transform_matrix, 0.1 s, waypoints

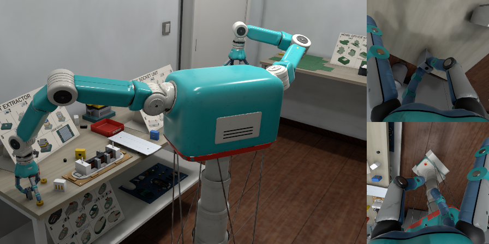R 353 -273 359, 0 0 -100, -100 0 0, 19, tips 0 -16 123, 93 0 111, 0 16 123, -96 0 108. L 157 729 44, 1 0 -100, 29 -96 0, 9, tips 0 9 123, 92 0 112, 0 -14 123, -96 0 108. Base. Camera -1192 727 912, 82 -39 -41, -41 -91 4
right matrix: 0.003 -1.000 0.001 0.353 -1.000 -0.003 -0.002 -0.273 0.002 -0.001 -1.000 0.359; gripper: 0.019; thumb: 0.000 -0.016 0.123; index: 0.093 0.000 0.111; middle: 0.000 0.016 0.123; ring: -0.096 0.000 0.108
left matrix: 0.958 0.287 0.012 0.157 0.287 -0.958 0.001 0.729 0.012 0.003 -1.000 0.044; gripper: 0.009; thumb: 0.000 0.009 0.123; index: 0.092 0.000 0.112; middle: 0.000 -0.014 0.123; ring: -0.096 0.000 0.108
base: 0.000 0.000 0.000

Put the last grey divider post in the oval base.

right matrix: 0.010 -1.000 0.007 0.353 -1.000 -0.010 -0.006 -0.273 0.006 -0.007 -1.000 0.360; gripper: 0.018; index: 0.096 0.000 0.108; ring: -0.096 0.000 0.109
left matrix: 0.958 0.287 0.012 0.157 0.287 -0.958 0.001 0.729 0.012 0.003 -1.000 0.064; gripper: 0.000; thumb: 0.000 -0.002 0.116; index: 0.087 0.000 0.116; middle: 0.000 0.003 0.113; ring: -0.088 0.000 0.115
base: -0.001 0.000 0.001
